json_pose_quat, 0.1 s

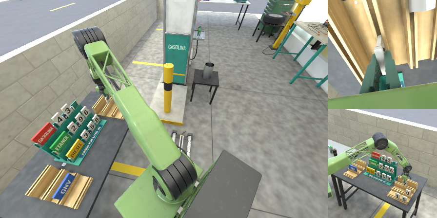R 974 -179 107, 1 1 -100, -88 -48 -1, 12. Base. Camera -8 136 966, 44 -50 -75, -75 -66 0
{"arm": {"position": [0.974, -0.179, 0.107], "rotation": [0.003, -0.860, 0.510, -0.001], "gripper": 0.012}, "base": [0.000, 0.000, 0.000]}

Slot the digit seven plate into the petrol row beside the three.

{"arm": {"position": [0.974, -0.178, 0.121], "gripper": 0.007}}
